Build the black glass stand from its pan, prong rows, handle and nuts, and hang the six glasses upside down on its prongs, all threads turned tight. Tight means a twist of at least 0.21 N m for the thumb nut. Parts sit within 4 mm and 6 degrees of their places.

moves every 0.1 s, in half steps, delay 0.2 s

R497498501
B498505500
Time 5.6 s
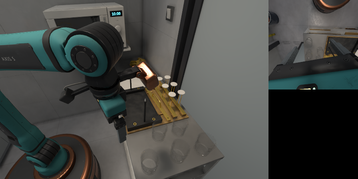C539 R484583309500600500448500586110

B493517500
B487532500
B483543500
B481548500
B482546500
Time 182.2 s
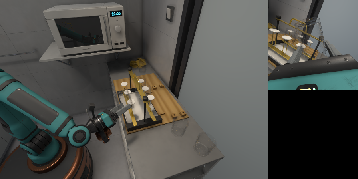C539 R489611358578490562549447431078

R493502543549480532500
R518506547534486521500
R536510547519492512500
R545510544
R542508537502498501500
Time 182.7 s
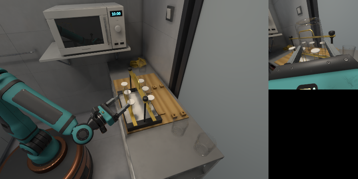C539 R487612368572483568568498427078

R528504526
R516502513
R504498505
hold
hold
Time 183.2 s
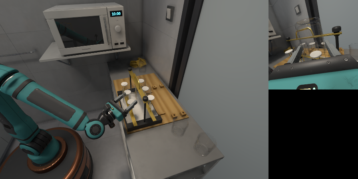C539 R495614374571483568569500428078

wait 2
R497508501
R497522501
R499552502
R499574502
R499586502502502501500
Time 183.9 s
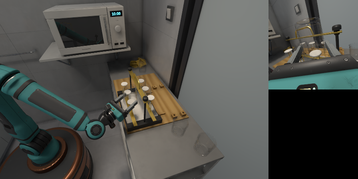C539 R495616375571483568569500428078

R502582501
R501564503500500500500
R501548503
R499528502
R497516501500500500510
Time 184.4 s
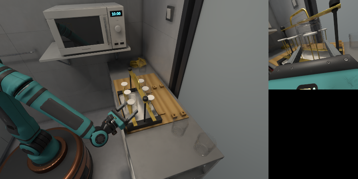C539 R496634375572482568569500427078

R497506501500500500507
hold
hold
hold
hold
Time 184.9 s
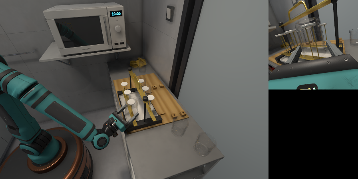C539 R496638375571483568569500428085

R490494493
R479490481
R456484461
R438476445499498502500
R433464446498486511500
R440454460494472523503
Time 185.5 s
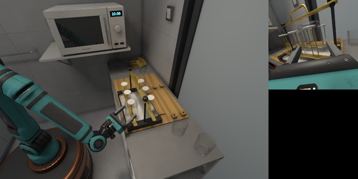C539 R491637371571483568569500428085

R450448477485460539500
R458444485477456550500
R463446491466460560500
R468448490456468563500
R475452492445478565500
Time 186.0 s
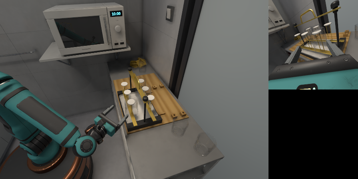C539 R479627363554506584583514446088

R485456497439490565500
R503466508433502561500
R521472517428512554503
R539478527428520544500
R554482534430526532500
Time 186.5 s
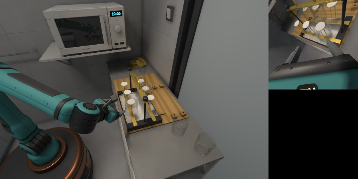C539 R477617363525568569575531441091

R556484536437530518500
R554486535446530507500
R542486528459526499500
R532488520471520495500
R517490512483512495500
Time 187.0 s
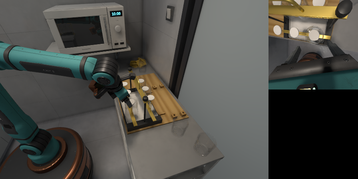C539 R488615370522594527557511418091

R507494505490506497500
R502498502
hold
hold
hold
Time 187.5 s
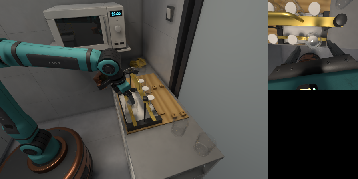C539 R492613372525596515551500414091

R498506502
R502516504500500500497
R508538508
R512552510
R514556510
R510548508
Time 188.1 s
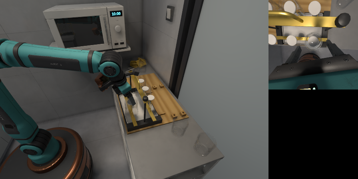C539 R493617373525596515551500414088

R506530506
R500514504
R498504502
hold
hold
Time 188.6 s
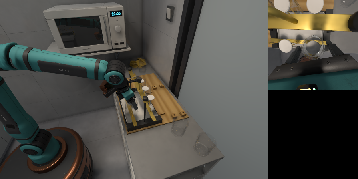C539 R495627374525596515551500414088

R498498500500500500460
R498498500500500500460
R498498500500500500460
hold
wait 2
R498498502500500500460
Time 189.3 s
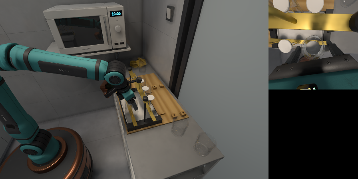C539 R495627374525596515551500414086

R498498502500500500490
R498498502500500500490
R498498500500500500490
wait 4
R496480500
R492458498
R490418498500496500500
R488384496500488500500
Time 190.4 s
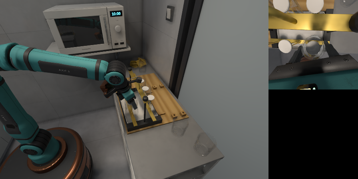C539 R495627374525596515551500414071

R490360498500476500500
R490352500500466500500
R496362504498454500500
R500376504496444502500
R505396505493432503500
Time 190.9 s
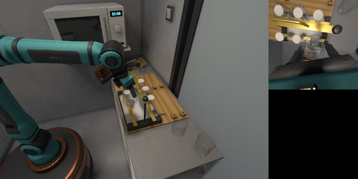C539 R494599374522596519564500423071

R512412503493424504500
R521430507492416504500
R535446510494414504500
R555462517495414501500
R571476523497414500500
